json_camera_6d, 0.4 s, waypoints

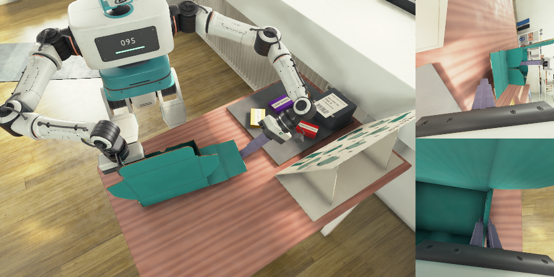R -234 142 954, 14 59 79, -95 30 -6, 9. L 127 54 1011, -72 58 39, -63 -31 -71, 0. Base. Camera 1608, -3 -60 -80
{"right": {"position": [-0.234, 0.142, 0.954], "rotation": [0.276, 0.745, -0.607, -0.951, 0.303, -0.061], "gripper": 0.009}, "left": {"position": [0.127, 0.054, 1.011], "rotation": [0.295, 0.753, -0.589, -0.632, -0.308, -0.711], "gripper": 0.000}, "base": [0.000, 0.000, 0.000]}

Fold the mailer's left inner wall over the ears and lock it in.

{"right": {"position": [-0.232, 0.144, 0.957], "rotation": [0.279, 0.749, -0.601, -0.959, 0.250, -0.134], "gripper": 0.006}, "left": {"position": [0.091, 0.045, 0.982], "rotation": [0.295, 0.753, -0.589, -0.640, -0.302, -0.707], "gripper": 0.000}, "base": [0.000, 0.000, 0.000]}
